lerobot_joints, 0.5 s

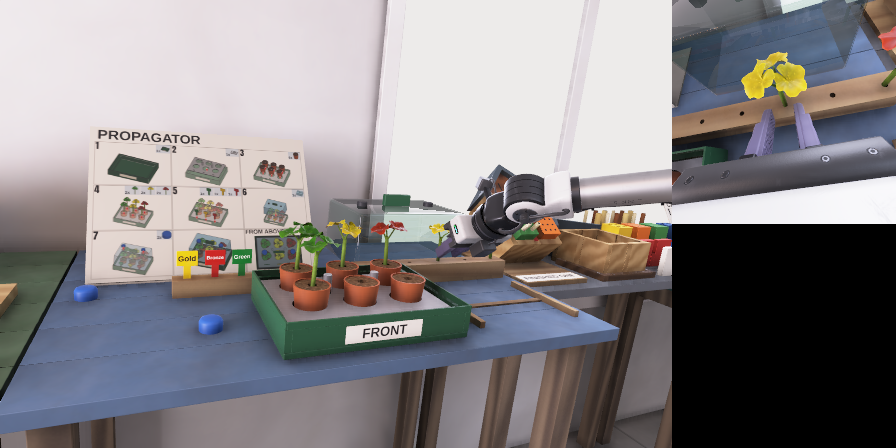R joints 49 101 -102 103 -128 42 -115, 913 49 71, 76 18 -62, 23 -97 -1, 26. Torso joints 568. Base. Camera 82 436 301, 96 -17 -21, -16 -98 8
{"j1.pos": 49.0, "j2.pos": 101.5, "j3.pos": -102.1, "j4.pos": 102.9, "j5.pos": -128.0, "j6.pos": 41.5, "j7.pos": -114.9, "grip.pos": 24, "t1.pos": 568.4, "forward.pos": 0.0, "left.pos": 0.0, "turn_left.pos": 0.0}

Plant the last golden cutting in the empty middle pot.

{"j1.pos": 45.4, "j2.pos": 100.0, "j3.pos": -103.3, "j4.pos": 97.1, "j5.pos": -127.1, "j6.pos": 40.1, "j7.pos": -116.5, "grip.pos": 6, "t1.pos": 568.4, "forward.pos": 0.0, "left.pos": 0.0, "turn_left.pos": 0.0}
